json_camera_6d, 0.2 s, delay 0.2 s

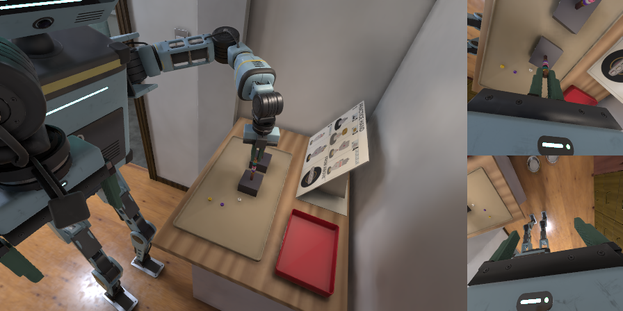R -209 102 320, -9 74 67, -46 56 -69, 110. L 78 7 829, -10 74 66, 99 10 3, 11. Base. Camera 710, 9 -74 -66
{"right": {"position": [-0.209, 0.102, 0.320], "rotation": [0.882, 0.371, -0.291, -0.463, 0.560, -0.687], "gripper": 0.110}, "left": {"position": [0.078, 0.007, 0.829], "rotation": [0.043, -0.660, 0.750, 0.994, 0.102, 0.034], "gripper": 0.011}, "base": [0.000, 0.000, 0.000]}

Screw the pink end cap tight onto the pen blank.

{"right": {"position": [-0.209, 0.102, 0.320], "rotation": [0.882, 0.371, -0.291, -0.463, 0.560, -0.687], "gripper": 0.110}, "left": {"position": [0.078, 0.007, 0.830], "rotation": [0.817, -0.318, 0.481, 0.568, 0.588, -0.576], "gripper": 0.007}, "base": [0.000, 0.000, 0.000]}
